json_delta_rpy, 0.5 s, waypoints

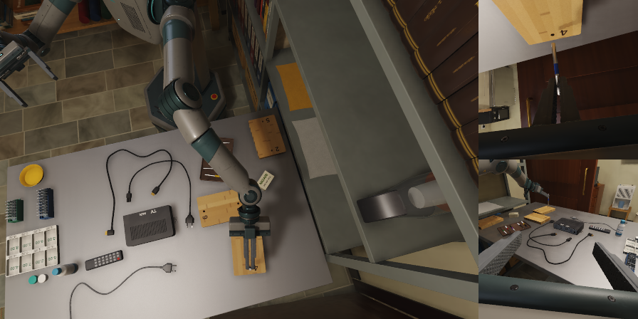R 571 -34 269, 25 94 -24, 95 -28 -13, 128. L 710 896 133, 73 44 -52, -51 86 1, 7. Base. Camera 653 823 1053, -25 -14 -96, -49 87 0

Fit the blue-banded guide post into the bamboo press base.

{"right": {"position": {"x": -0.5, "y": -0.4, "z": 0.3}, "rotation": {"roll": 0.1, "pitch": -0.1, "yaw": 0.0}}, "left": {"position": {"x": 8.9, "y": 9.4, "z": -10.1}, "rotation": {"roll": -0.1, "pitch": -2.0, "yaw": 0.9}, "grip": 0.00}, "base": {"forward": -0.2, "left": -0.3, "turn_left": -0.1}}
